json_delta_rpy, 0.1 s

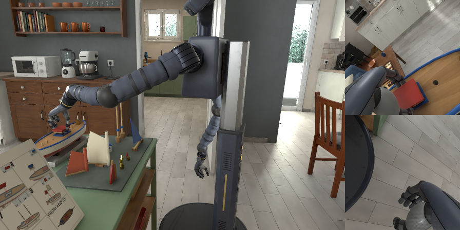R 89 -339 417, -56 -15 -81, 83 -6 -56, 31, tips 15 24 124, 21 70 125, 4 70 125, -12 70 122, -28 73 110. L 714 284 886, -1 0 -100, -97 -24 1, 49, tips 15 -13 124, 23 -77 126, 6 -77 125, -11 -43 56, -22 -41 51. Base. Camera -252 1135 1286, 36 -89 -27, -93 -38 1

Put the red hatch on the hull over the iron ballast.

{"left": {"position": {"x": 0.0, "y": -0.5, "z": -3.5}, "rotation": {"roll": 0.0, "pitch": 0.0, "yaw": 0.3}, "grip": 0.36}}
